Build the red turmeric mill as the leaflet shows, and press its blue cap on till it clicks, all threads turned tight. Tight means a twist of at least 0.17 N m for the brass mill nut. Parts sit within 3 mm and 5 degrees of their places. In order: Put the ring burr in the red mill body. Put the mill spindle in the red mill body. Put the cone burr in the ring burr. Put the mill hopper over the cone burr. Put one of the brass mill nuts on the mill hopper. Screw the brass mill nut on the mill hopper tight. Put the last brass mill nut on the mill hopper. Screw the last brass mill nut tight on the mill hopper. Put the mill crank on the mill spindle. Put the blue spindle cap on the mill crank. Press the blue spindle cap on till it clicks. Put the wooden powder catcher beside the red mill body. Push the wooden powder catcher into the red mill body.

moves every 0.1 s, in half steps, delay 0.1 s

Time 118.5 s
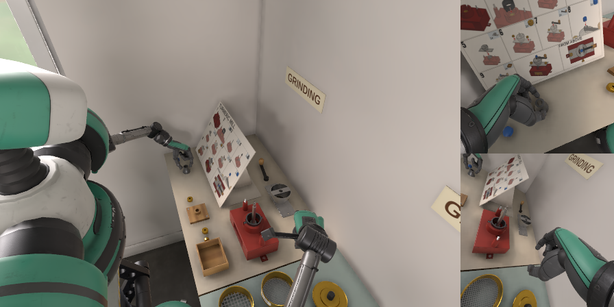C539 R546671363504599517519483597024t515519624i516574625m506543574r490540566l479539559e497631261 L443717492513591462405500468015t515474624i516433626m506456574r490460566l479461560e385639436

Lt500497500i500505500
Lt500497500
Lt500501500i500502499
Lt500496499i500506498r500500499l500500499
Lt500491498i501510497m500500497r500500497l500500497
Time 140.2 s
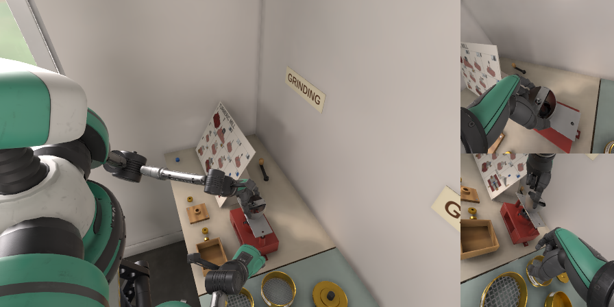C539 R508691350509598515550483585024t515519624i516574625m506543574r490540566l479539559e474644239 L517684402533593485460500408052t515498625i514407626m506455563r490457556l478459551e413653420

L502496498
L500498498
hold
hold
hold
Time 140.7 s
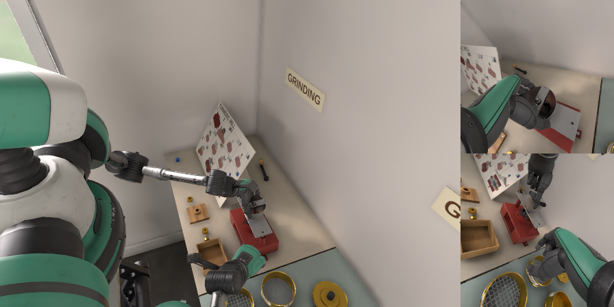C539 R508691350509598515550483585024t515519624i516574625m506543574r490540566l479539559e474644239 L517684402531594487460501409052t515498625i514407626m506455563r490457556l478459551e415653419

L500502500500498500500
L500506500
L498508500
L498508500
hold
hold
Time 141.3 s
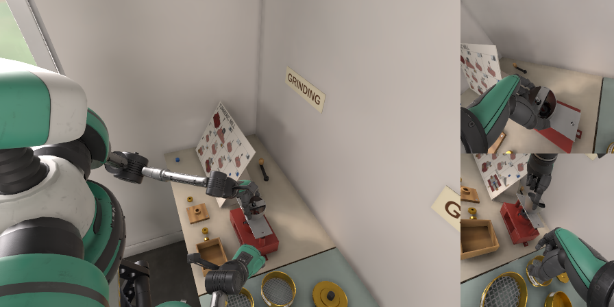C539 R508691350509598515550483585024t515519624i516574625m506543574r490540566l479539559e474644239 L517685402531594487460501408052t515498625i514407626m506455563r490457556l478459551e414654419

hold
L500506500
L500514500500498502500
L498520500
L498516502498500502500
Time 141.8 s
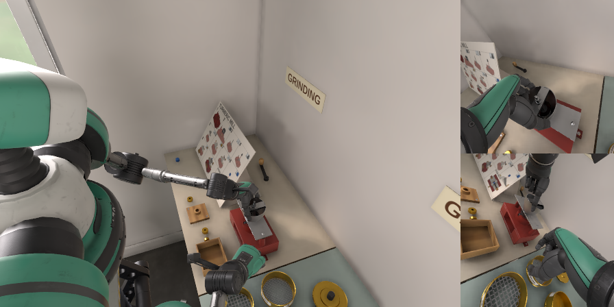C539 R508691350509598515550483585024t515519624i516574625m506543574r490540566l479539559e474644239 L517688402530595488461500408052t515498625i514407626m506455563r490457556l478459551e414654418

L498510502
L500504502t500484500i502514501
Lt499494501i500505501
Lt499500500i500499500
Lt499501500i499499500
Lt500501500i499498500
Lt500502500i499498500
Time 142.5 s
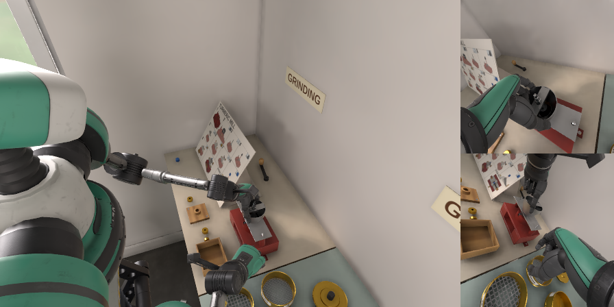C539 R508691350509598515550483585024t515519624i516574625m506543574r490540566l479539559e474644239 L517690402529595487461499408057t515501625i514403626m506455563r490457556l478459551e414654418

Lt500506500i500496499m500501502r500501501l500501501
Lt500507499i501494498m500501505r500501502
Li501494498m500502507r500502506l500501504
Li501497499m500501507r500501504
Lm500500506r500503504l501501506
Lt500501500r500501505
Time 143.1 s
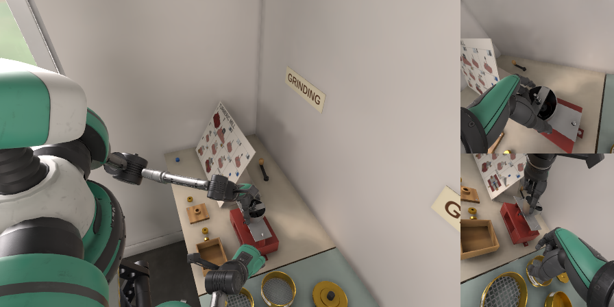C539 R508691350509598515550483585024t515519624i516574625m506543574r490540566l479539559e474644239 L517690402529595487461499408066t515508624i515397624m506457570r490459560l478460554e414654418

Ll500500503
Lm500500501r500499503l500500502
hold
Lr500500501
hold
Ll501500500
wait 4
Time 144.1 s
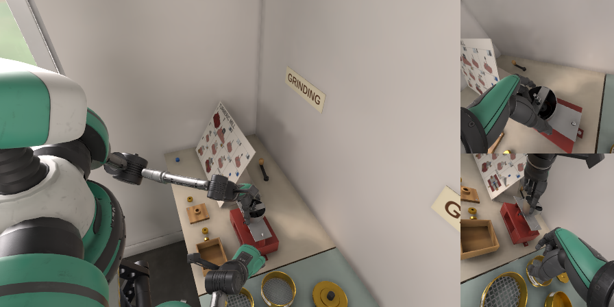C539 R508691350509598515550483585024t515519624i516574625m506543574r490540566l479539559e474644239 L517690402529595487461499408067t515509624i515398624m506456574r490460566l479461559e414654418

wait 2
Rt500499500i500502501m500500501
Rt500492502i501509502m500501510
Rt500481502i503519502m499514535
Rt500475500i505523500m499537547
Rt500477497i506521498m501558538
Ri505513497m501544517
Rm501526502
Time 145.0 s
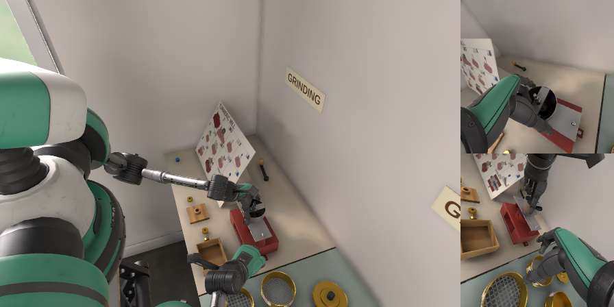C539 R508691350509598515550483585079t515494625i520600626m505578623r490540566l479539559e474644239 L517690402529595487461499408067t515509624i515398624m506456574r490460566l479461559e414654418

Rm500511499
hold
L500488500
L500468500
R490502514498500500500t500510501i500494501m500495500 L500450500502502500500
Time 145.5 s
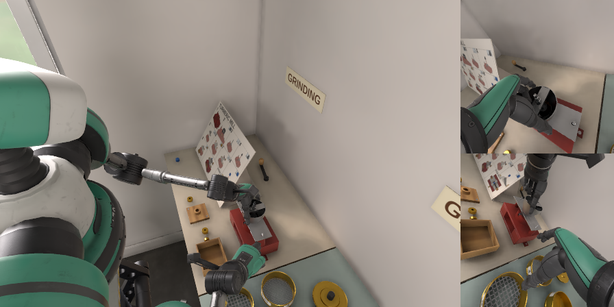C539 R508691350509598515550483585096t515488623i523606624m506606625r490540566l479539559e474644239 L517688402529595487461500408067t515509624i515398624m506456574r490460566l479461559e414654418

R470508539496500501500t500515501i500489501m500489500 L498442500502504502500
R455512562t500515501i501488501m500488500 L499446508507516503500t500494500i500509501e512480524
R448514571t500512500i501489500m500489500 L503454520515532508500t500488500i500515501e506470542
R447514577502500498500t500513500i500489500m500488500 L502464528522546511500t500488500i500515501
R442516584t500514500i500489500m500488500 L503468532524552510500t500489500i500512500
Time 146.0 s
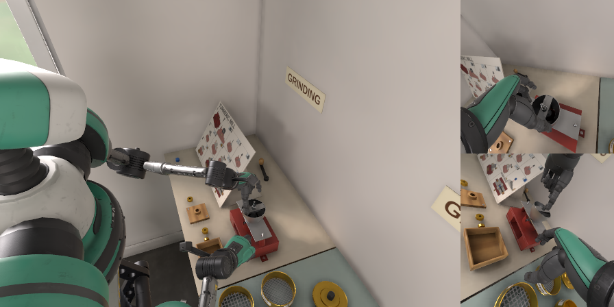C539 R501694360509599513551484585073t515505624i524592626m506593625r490540566l479539559e472651249 L517676404526596489451503413056t515503625i515406625m506456574r490460566l479461559e416650423

R444516586t500512500i500489500m500488500 L502466536522550509500t500488500i500512500
R448514583498500500500t500503500i500489500m500488500 L499464545519544507500t500487500i500511500
R450514583494500503500t500502500i500495500m500495500e488520591 L496462553519540505500t500489500i500505500
R447516591491500505500t500502500i500495500m500495500e488512603 L493462558518544501500t500501500
R445518591489500508500e484506606 L491466558518544499500t500496499i500507499m500500499r500500499
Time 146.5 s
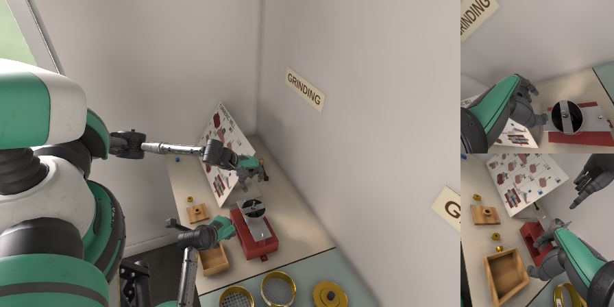C539 R487698381509599512551486585043t515518624i524576626m506575626r490540566l479539559e467659270 L517668414515599499420512441029t515484624i515424626m506456574r490460566l479461559e413640435

R448518585489500508500t500505499i500496499m500496499 L486470555516540500500t500500499i500502500m500500501r499500500
R453528574489500508500t500501500i500499500m501499500 L488480540512528498500t500496500m500500501r499500500
R458540567489500508500e491486582 L493488519t500494499i500506499m500500499r500500499
R469550551493500505500m500501500e512478563 L498496502500504500500t500499501i500499500m500500499r501500500
R486556526e530476536 L502500498m499500500
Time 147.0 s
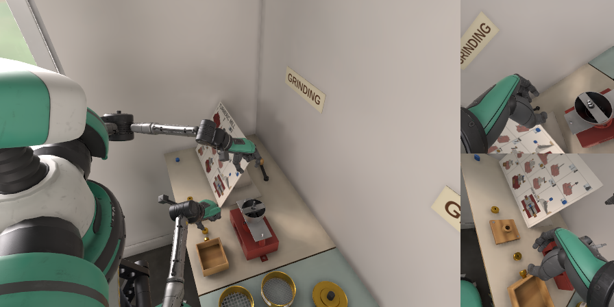C539 R474705401501600501551498586036t515521624i524573626m507573625r490540566l479539559e462659294 L514661426517598506407518468024t515481624i515427625m506457574r490460566l479461559e403628444

R499548504e526484512 Lt500502501m500500501r500500501
R502526498e514492502 Li500499500
hold
R498500498500500500500
hold
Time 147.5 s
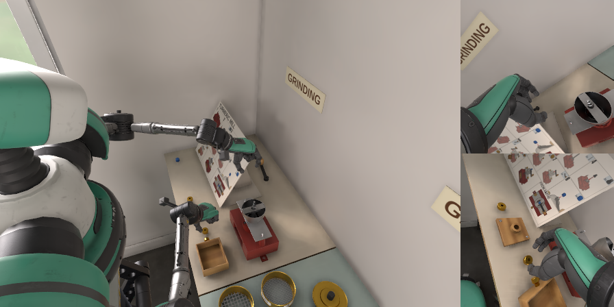C539 R472714405501600500551500586037t515520624i524573626m506573625r490540566l479539559e467655299 L514661426516599506407517468025t515481625i515426625m506457574r490460566l479461559e403628444

hold
R502498500
hold
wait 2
R500498500
hold
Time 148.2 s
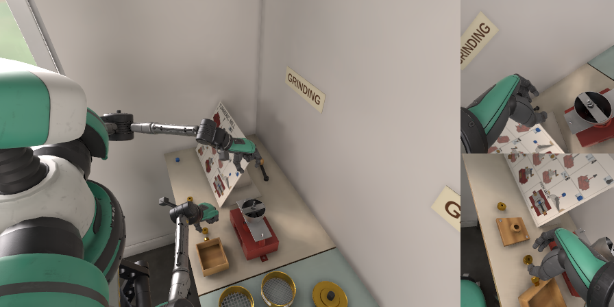C539 R472714405501600500551500586037t515520624i524573626m506573625r490540566l479539559e467655299 L514661426516599505407517468025t515481625i515426625m506457574r490460566l479461559e403628444

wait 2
R500516498e509496503
R500534498t500503500i500497500m500498500e515492504
R501544496500502502500m500499500e517490507
R502538498t501508498i499495499m500497499r500500499l500500499e513490508
R502524498t500501500i500499500m501500500r500500501l500499500e509492505
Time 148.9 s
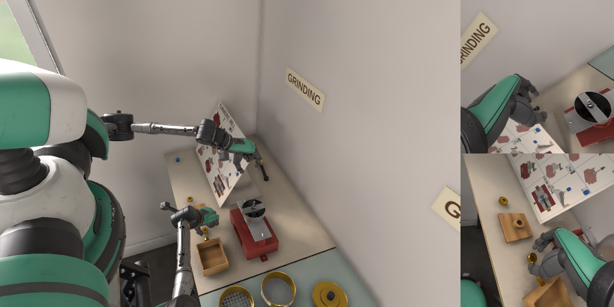C539 R472720404500600500552500585033t515523624i524570626m506572625r490540566l479539559e469654300 L514662426516599505407517468025t515481625i515426625m506457574r490460566l479461559e403629444

Rt500504499i500498499m500498499r500500499l500500499
Rt499498501i500501500m500499501r500500501l500500501
Rt500501500i500499500m500499500
Rt500505499i500497500m500498500r500500499l500500499
Rt500503500m500496500r500501500l501500500
Rt500508500i500492500m500491500r500500501
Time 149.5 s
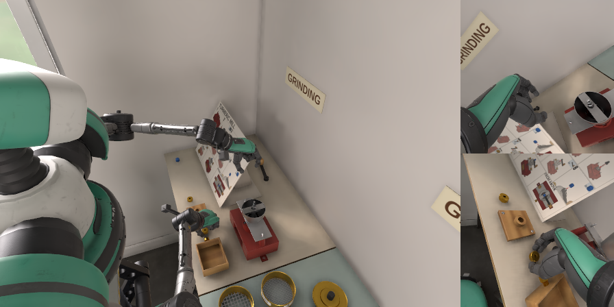C539 R472722404500600500552500585027t515527624i524567625m506570625r490540566l479539559e470653301 L514661426516599505407517468025t515481625i515426625m506457574r490460566l479461559e403628444

Rt500507501i500497501m500490501r500500501l500500501
Rt500497500i500502500m500496500
Rt500502499i500498499m500500499
Rt501508497i499494498m500498498r500500498l500500498
R500498500t501510498r500500497l501500497
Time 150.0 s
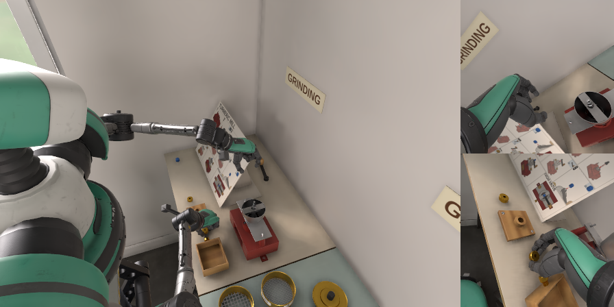C539 R472722404500600500552500585021t515528624i524565625m506563625r490540566l478539560e470653301 L514661426516599505407517468025t515481625i515426625m506457574r490460566l479461559e403628444

R500488500t501510498m500497499r500500497
R500476500m500496499r500500497l501501497
R500470500i499494499r500500497
R500472500t501510497r500500497l500500498
R500482500r500500497l500500498
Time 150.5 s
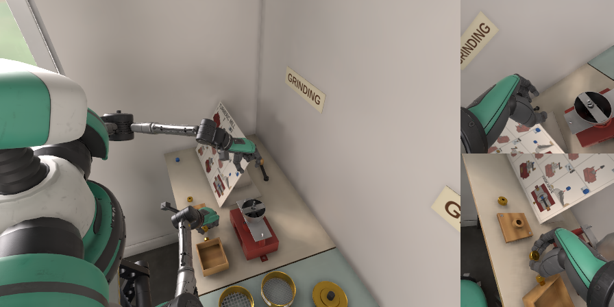C539 R472718404500600500552500585018t515530624i524564625m507563625r490540562l479540556e471653300 L514661426516599505407517468025t515481625i515426625m506457574r490460566l479461559e403628444

Rt501512497i499493498m499495498l500500498
R500498500r500501497l500501498
Rl500501498
hold
R506486489t501512496i499492497r500501498l500501499 L490510500500508500500
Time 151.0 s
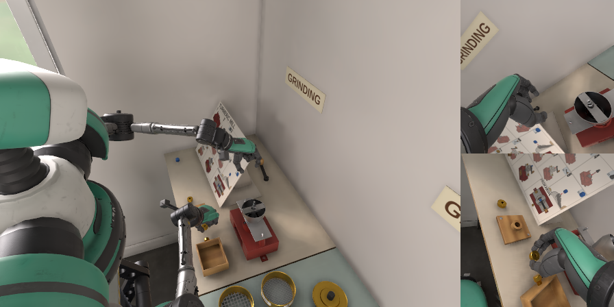C539 R472716404500600500552500585017t515531624i524564626m506562625r490541558l479541552e472652300 L514662426516599505407517468025t515481625i515426625m506457574r490460566l479461559e403628444

R516464471l500501499 L474528500502520500500
R529442453t502513496r499501499 L458542500502532500500
R537428442r499502499e547486438 L451548499502536500500
R547424440500502500500e549480438 L447550500502536500500
R554424445500504500500e544476443 L445552500502536500500
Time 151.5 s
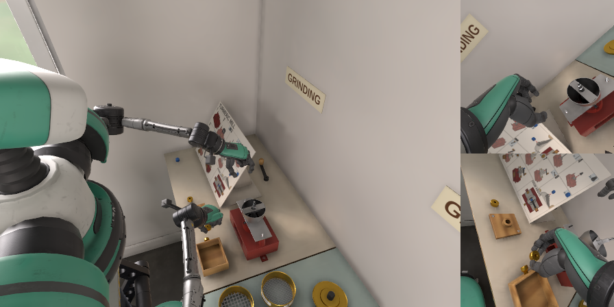C539 R477706396500600500552500585017t515531624i524563625m506562625r490542556l478542551e478651290 L507669426517598504402517486025t515481625i515426625m506457574r490460566l479461559e394622447

R559432450500504500500 L441554499500538500500
R562438458500504500500 L437556500498538502500
R563444464500504500500 L437556500498536502500
R568444469500504500500 L443550501498532500500
R575450474500504500500 L451546499496528501500
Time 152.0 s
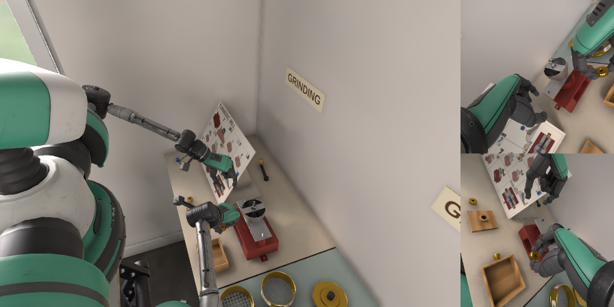C539 R492689384501600501555499584017t515531624i524563625m506562625r490543556l478542551e487645278 L492683426517599499403517518025t515481625i515426625m506457574r490460566l479461559e385607451

R580460482 L458542500498524500500
R584474491500502500500 L468532501500518500500
R583484499500504500500e523474503 L484516500500510500500
R582500504
R576518506502504500500
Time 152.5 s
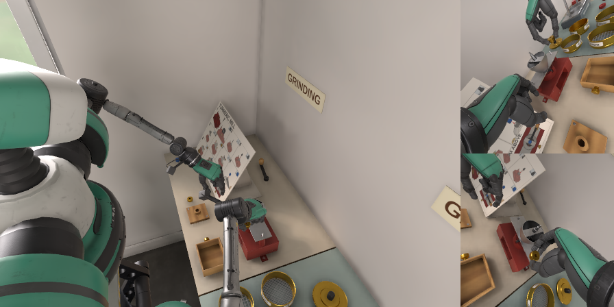C539 R514681381501600501557499582017t515531624i524563625m506562625r490543556l478542551e494638275 L483692426516599494408517535025t515481625i515426625m506457574r490460566l479461559e384603451

R557534505 L500498498
R531546503
R508542501
R500524500
hold
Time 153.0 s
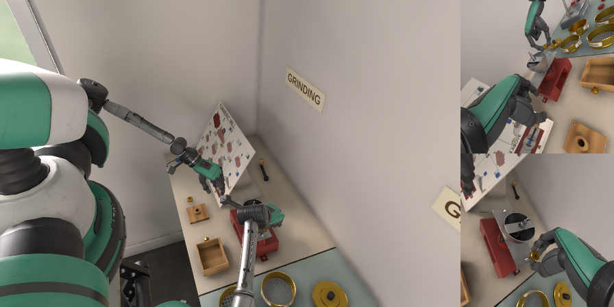C539 R524689382500600502558498581017t515531624i524563625m506562625r490543556l478542551e493639277 L483692426516599494408517535025t515481625i515426625m506457574r490460566l479461559e384603451

hold
hold
R498508498
R496514499
R496512499
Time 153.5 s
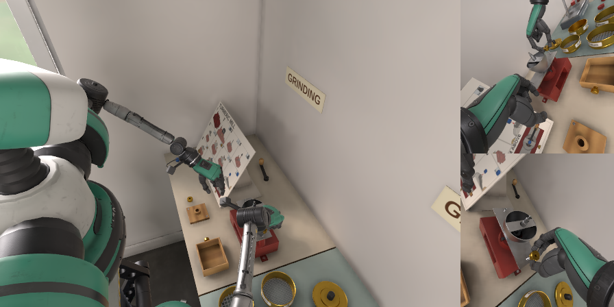C539 R524691382501600502559498581017t515531624i524563625m506562625r490543556l478542551e493639277 L483691426516599494408517535025t515481625i515426625m506457574r490460566l479461559e384603451

hold
hold
hold
R502502498i498492498m500494497
R502504498
R502508500
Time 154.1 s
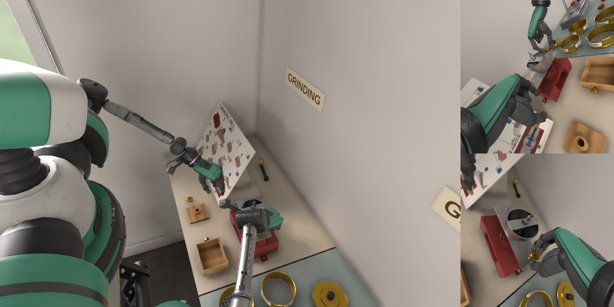C539 R524692381501600502559498581017t515531624i524563625m506562625r490543556l478542551e493640277 L482691426516599494408517535025t515481625i515426625m506457574r490460566l479461559e384603451

R500506500
R500504500
hold
hold
Rm500496498
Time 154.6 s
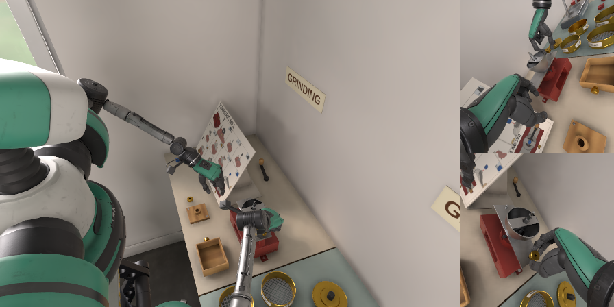C539 R524693381501600502559498581017t515531624i524564625m506562624r490543556l478542551e492640277 L482691426516599494408517535025t515481625i515426625m506457574r490460566l479461559e384603451

hold
R498502500
R498506500
R498510500
R498510500
R498508500500512500500
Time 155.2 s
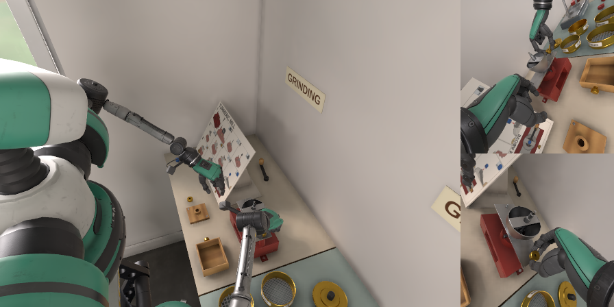C539 R524695382501600502559498581017t515531624i524564625m506562624r490543556l478542551e492641278 L482691426516599494408517535025t515481625i515426625m506457574r490460566l479461559e384603451

R498504500500530500500
R498502500500550500500
R498502500500562500500e477520534
R498500502500564500500
R498500502500560500500
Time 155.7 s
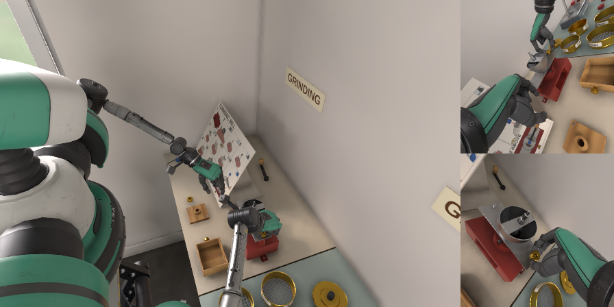C539 R524696382501600502580498560017t514531624i524564625m506563624r490543556l478542551e488644281 L482691426516599494408517535025t515481625i515426625m506457574r490460566l479461559e384603451

R498502502500546500500t501506499i499496499m500497499
Rt501500500i500501500m500499500
Rt501499500m500501500
Rt501499500i500502500m500502500
Rt500498500i500502500m500502500
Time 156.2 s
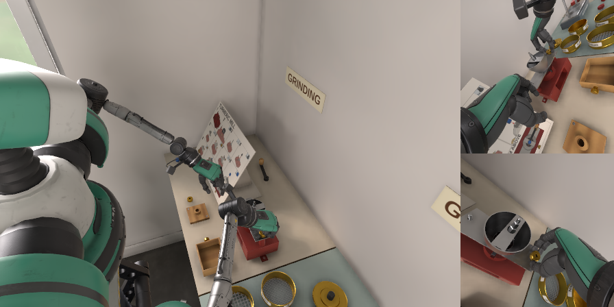C539 R524696382501600502594498533020t513530624i524565626m506564625r490543556l478542551e484647288 L482692426516599494408517535025t515481625i515426625m506457574r490460566l479461559e384603451

Rt500497500i500503500m500503500
R500498498
Ri500502500r500499501l500499501
Rt501499500r500499502l500500503
Rt501499500m500501500r500498506l500499504
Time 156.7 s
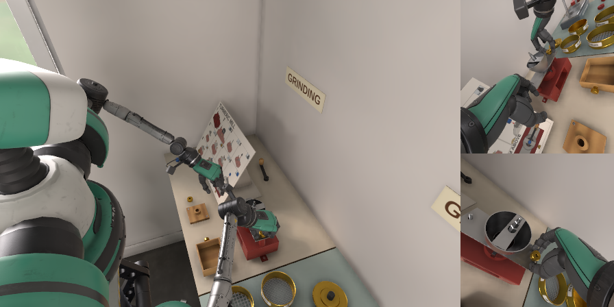C539 R523696382501600501594498533026t514526624i524568626m506567625r490542556l478541551e484647288 L482691426516599494408517535025t515481625i515426625m506457574r490460566l479461559e384603451

R499498508496502501500r500499504l501497504
R497496521492504501500r501497504l501498505
R483496523r500498504
R465498511500500502500r500499503
R469500493498500500500l500500502
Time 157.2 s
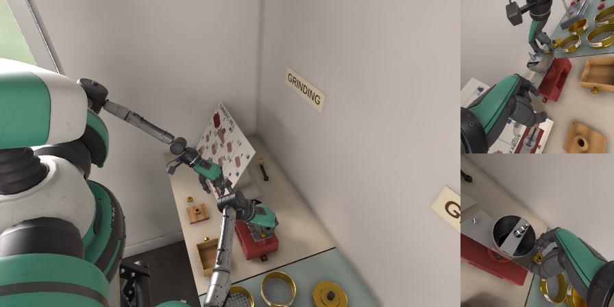C539 R521695385501600498595500531028t514526624i524568626m506570625r490539563l478539558e484646293 L483692426516599494408517535025t515481625i515426625m506457574r490460566l479461559e384603451

R490500477487500496500m501496499r500501501
R507502465477500493500m500491498r500501501e512488500
R507502454472502492500m499487498r500501501l501500500
R521502466479502493500m499486497r500500501
R553504492488502498500i498491498m499488497r500500501
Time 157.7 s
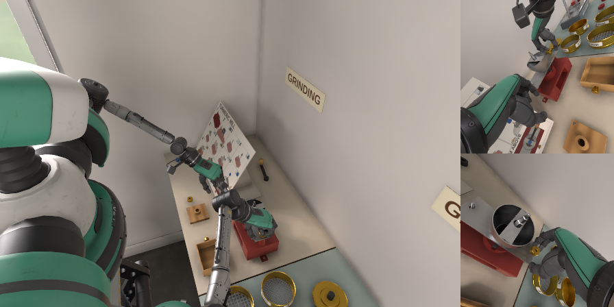C539 R521695379505599485595500532033t514526624i526578627m507570626r490540565l479539560e485645293 L483692426516599494408517535025t515481625i515426625m506457574r490460566l479461559e384603451

R557500517500500502500i498489498m500499499
R525496531515500506500i499497499m500503501
R494500537523500507500i500500501m500505501
R490498542528500508500t505502500i500502501m500503501
R475496532523500507500t510505500
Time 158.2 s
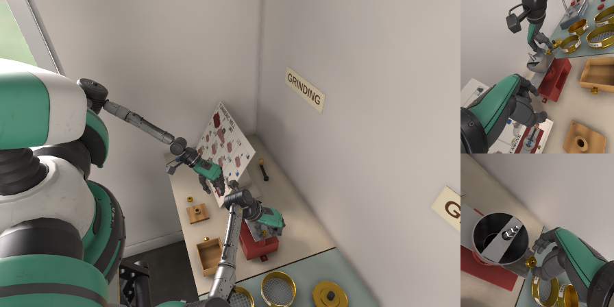C539 R528696383502600491595501531034t505518624i523568625m506568625r490540566l479539559e485643296 L483691425516599494408517536025t515481625i515426625m506457574r490460566l479461559e384603451

R445496509t514512500e490518475
R442502481498500498500t507511499
R475502467485500494500t500502500
R504502461477500493500t497499500
R505502455472502492500m498489498
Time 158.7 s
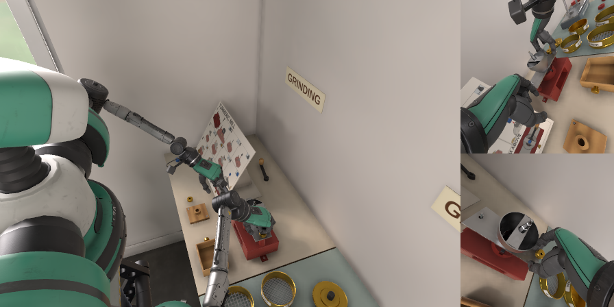C539 R520695382503600491595500532032t516527624i524570626m507578627r490540566l479539559e484646292 L483692426516599494408517535025t515481625i515426625m506457574r490460566l479461559e384603451

R519502467477502493500m499488497
R553502492i498491498m499490497
R557500517502500502500i498489498m500499499
R527496530515500506500i500497499m500502500
R496500537524500508500i500500501m501503501
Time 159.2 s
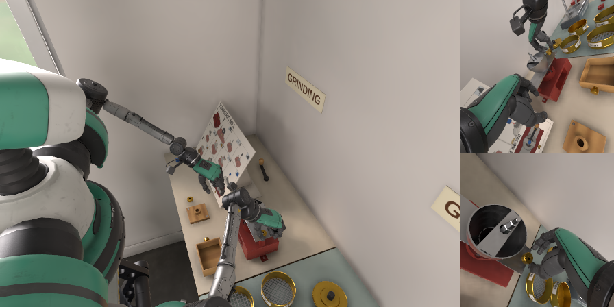C539 R529696381504599485595501532029t511523624i523567625m506567624r490540566l479539559e486643296 L482691426516599494408517535025t515481625i515426625m506457574r490460566l479461559e384603451

R490498542528500508500
R473498535523500505500t510505500m500501501
R443496509512500502500t513512500e490518477
R442500481498500498500t508511499
R477500467485500496500t501502500
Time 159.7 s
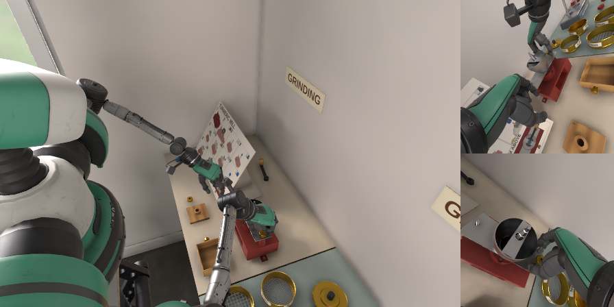C539 R520695385501600499595500532029t518526624i523568626m507573627r490540566l479539559e484646292 L482692426516599494408517535025t515481625i515426625m506457574r490460566l479461559e383603451

R502502461477502493500t498499500
R507504454472502492500t497498500m499489497
R519502467477500493500i500498499m499488497
R553502492i498491498m499490497
R557500517500502502500i498489498m500499500
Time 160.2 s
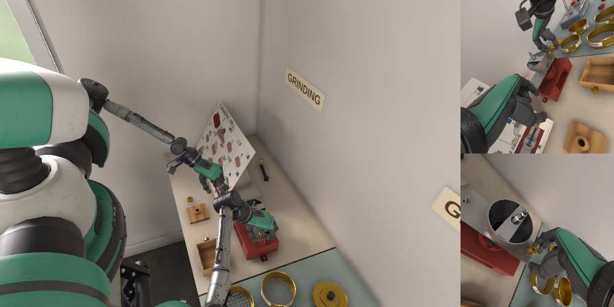C539 R523696378506598482595500532029t515525624i524573626m506567625r490540566l479539559e485645293 L483692426516599494408517535025t515481625i515426625m506457574r490460566l479461559e384603451

R525498531515502506500i499497499m500502500
R494500537523500507500i500501500m500503501
R490498542528500508500
R475496534523500507500t509506501e495506495
R445496509t512512500
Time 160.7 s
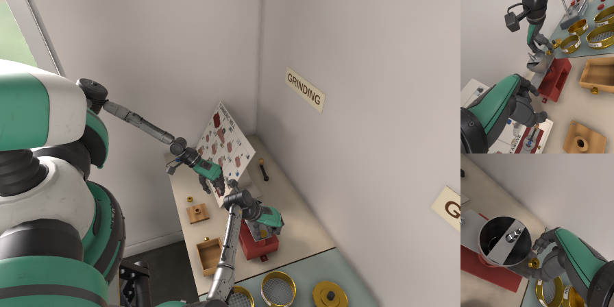C539 R526695386500600498595501532035t512518625i523568625m506568625r490540566l479539559e485644295 L482691425516599494408517535025t515481625i515426625m506457574r490460566l479461559e384603451

R442502481498500498500t507511499
R475502467485500496500t501502499
R504502459477500493500t498499500m500495499
R507502454472500492500m499489497
R519502467477502493500t498498500m499488497
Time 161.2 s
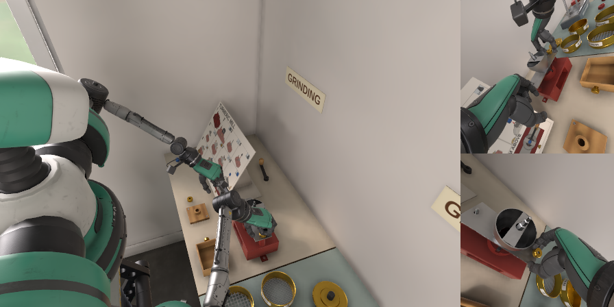C539 R521695381504599490595500532034t516526624i525574626m507576627r490540566l479539559e484646292 L483692426516599494408517535025t515481625i515426625m506457574r490460566l479461559e384603451

R552502494t499499500i498491499m500490497
R558500519500500502500i498489499m500499500
R527498530515500506500i500497500m500502501
R495498535523500507500m500504501
R490498542528500508500t504504500i500501500
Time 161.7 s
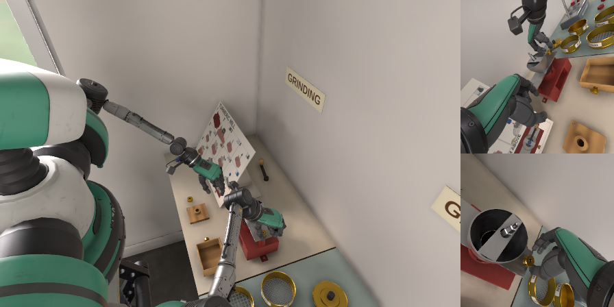C539 R528696381503599487595501531031t509521624i524567625m506567625r490540566l479539559e486643296 L482691426516599494408517536025t515481625i515426625m506457574r490460566l479461559e384603451

R475498532523500507500t509507500i500501500e495506495
R444498507t511513499i500501500
R442500481498500498500t506510499
R475500469485500494500t500501500
R504502461477500493500m500494499
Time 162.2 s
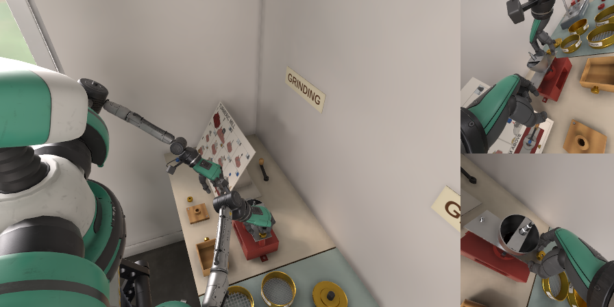C539 R519695385501600498595500532030t518528624i524568625m507577627r490540566l479539559e483646292 L483692426516599494408517535025t515481625i515426625m506457574r490460566l479461559e384603451

R507502454472502492500t498498500m499489498
R521502466477502493500m499487497
R553502492t499499500i497491499m499489497
R557500517500500502500i498489498m500498499
R525498531515500506500i500497499m500503501
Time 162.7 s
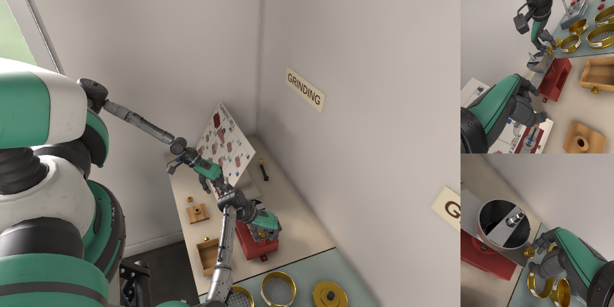C539 R528696379505598482595501532026t515525624i523568625m506564624r490540566l479539559e486643296 L482691426516599494408517535025t515481625i515426625m506457574r490460566l479461559e384603451

R496498537523500507500i501500500
R490498542528500508500t504503500i500502501
R487496534521500507500t509506500
R476498512508500501500t512512499e499506492
R476500486t508513499
